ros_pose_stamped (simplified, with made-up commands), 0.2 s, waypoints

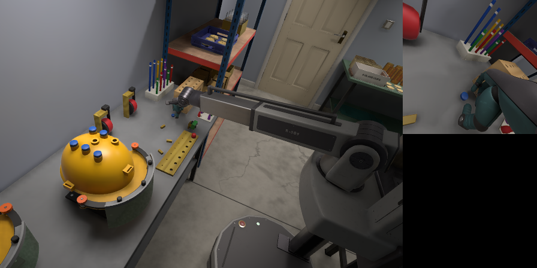R 793 -261 34, 3 -3 -100, 62 -79 5, 15, tips 17 24 104, 17 72 106, 6 36 87, -8 32 78, -18 32 70. Base. Camera 395 671 782, 18 -74 -65, -91 -38 18
pose: {position: {x: 0.7934, y: -0.2607, z: 0.0343}, orientation: {x: 0.945, y: 0.326, z: 0.010, w: 0.021}}
gripper: {position: 0.0149}
thumb: {thumb_x: 0.0169, thumb_y: 0.0240, thumb_z: 0.1039}
index: {index_x: 0.0171, index_y: 0.0718, index_z: 0.1058}
middle: {middle_x: 0.0061, middle_y: 0.0360, middle_z: 0.0865}
ring: {ring_x: -0.0083, ring_y: 0.0316, ring_z: 0.0778}
little: {little_x: -0.0183, little_y: 0.0322, little_z: 0.0700}
base: {forward: 0.0000, left: 0.0000, turn_left: 0.000}

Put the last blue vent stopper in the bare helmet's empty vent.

pose: {position: {x: 0.7953, y: -0.2740, z: 0.0273}, orientation: {x: 0.951, y: 0.310, z: 0.009, w: 0.021}}
gripper: {position: 0.0151}
thumb: {thumb_x: 0.0168, thumb_y: 0.0240, thumb_z: 0.1039}
index: {index_x: 0.0170, index_y: 0.0716, index_z: 0.1057}
middle: {middle_x: 0.0058, middle_y: 0.0365, middle_z: 0.0864}
ring: {ring_x: -0.0083, ring_y: 0.0315, ring_z: 0.0777}
little: {little_x: -0.0179, little_y: 0.0324, little_z: 0.0703}
base: {forward: -0.0001, left: -0.0002, turn_left: 0.000}
